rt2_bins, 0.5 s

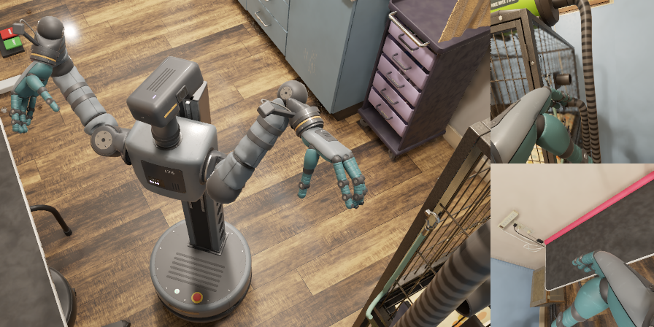R 195 -260 1317, 71 60 -38, 45 -79 -41, 96, tips 15 -12 123, 21 106 124, 4 106 125, -13 107 122, -28 104 102. L 261 454 1403, 71 20 -67, -25 -82 -52, 96, tips 15 12 123, 21 -106 124, 4 -106 125, -13 -106 122, -28 -104 102. Camera 779 454 2242, -54 -17 -82, -30 95 0

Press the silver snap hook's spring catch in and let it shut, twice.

1 128 128 128 128 128 128 0 128 128 128 128 128 128 128 128 128 128 128 128 128 128 128 128 128 128 128 128 128 0 128 128 128 128 128 128 128 128 128 128 128 128 128 128 128
